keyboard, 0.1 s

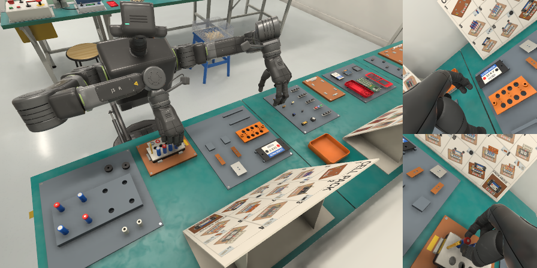R -60 580 472, 2 100 0, 51 -1 -86, 4, tips 15 32 124, 16 58 126, 7 45 63, -10 42 56, -22 42 51. L 273 491 632, 0 100 0, -51 0 86, 73, tips 15 -3 124, 24 -91 125, 6 -91 125, -10 -41 66, -21 -39 60. Base. Camera 639, 4 75 66, 100 -5 0

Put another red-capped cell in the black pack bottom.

R> z2 thumb 0 -2 0
